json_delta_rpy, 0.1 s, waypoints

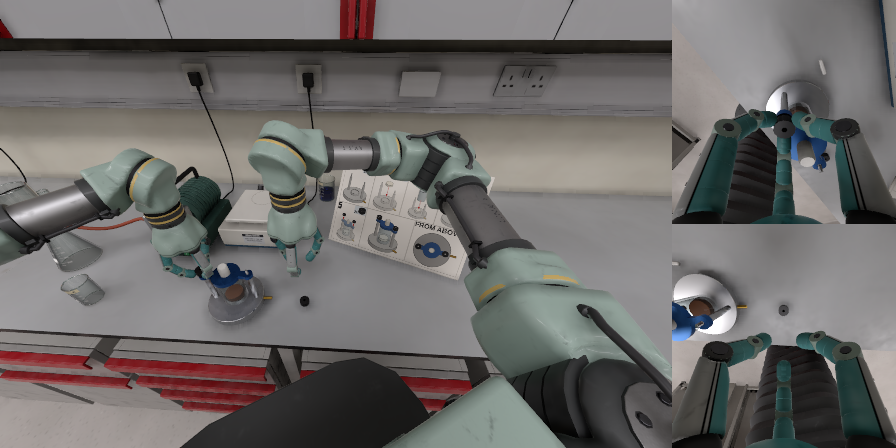R 429 -91 178, 0 0 -100, -81 -59 0, 34, tips 0 -25 147, 22 12 147, -22 12 147. L 533 118 134, 0 0 -100, 89 -46 0, 21, tips 0 19 146, 16 -8 146, -16 -9 146. Base. Head -24 40. Camera 105 -35 551, 70 -31 -65, -41 -91 0

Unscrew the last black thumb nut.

{"right": {"position": {"x": 1.0, "y": 0.3, "z": -0.2}, "rotation": {"roll": -0.3, "pitch": 0.5, "yaw": 0.7}, "thumb": {"thumb_x": 0.0, "thumb_y": 0.0, "thumb_z": 0.1}, "index": {"index_x": -1.0, "index_y": -0.9, "index_z": -0.9}, "middle": {"middle_x": 0.2, "middle_y": -0.3, "middle_z": -0.4}}, "left": {"position": {"x": 0.5, "y": 0.4, "z": 3.6}, "rotation": {"roll": 0.0, "pitch": 0.1, "yaw": -27.5}, "grip": 0.16, "thumb": {"thumb_x": 0.0, "thumb_y": 2.0, "thumb_z": 0.0}, "index": {"index_x": 2.0, "index_y": -1.0, "index_z": 0.0}, "middle": {"middle_x": -1.0, "middle_y": -1.0, "middle_z": 0.0}}, "base": {"forward": 0.4, "left": 0.4, "turn_left": 0.1}, "head": {"pan": 0.3, "tilt": 0.0}}
